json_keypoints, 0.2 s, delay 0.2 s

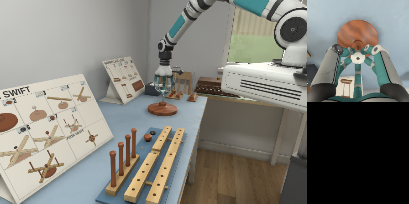R 701 1 126, 0 0 -100, 40 92 0, 34, tips 0 -25 146, 24 -7 146, 15 20 146, -15 20 146, -23 -8 146. Camera -209 736 428, 77 -56 -31, -58 -81 4
{"arm": {"points": [701.2, 1.1, 246.3, 690.4, -23.7, 126.3, 712.0, 25.8, 126.3], "thumb": [0.0, -24.9, 145.9], "index": [23.7, -7.3, 145.6], "middle": [14.8, 20.5, 146.0], "ring": [-14.8, 19.9, 145.8], "little": [-23.2, -7.7, 145.9]}}

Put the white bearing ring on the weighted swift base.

{"arm": {"points": [700.7, -0.4, 239.1, 692.8, -18.6, 119.1, 708.7, 17.6, 119.1], "thumb": [0.0, -12.9, 140.6], "index": [9.5, -2.5, 138.5], "middle": [3.2, 6.3, 137.0], "ring": [-2.8, 6.9, 136.8], "little": [-8.2, -3.6, 138.8]}}
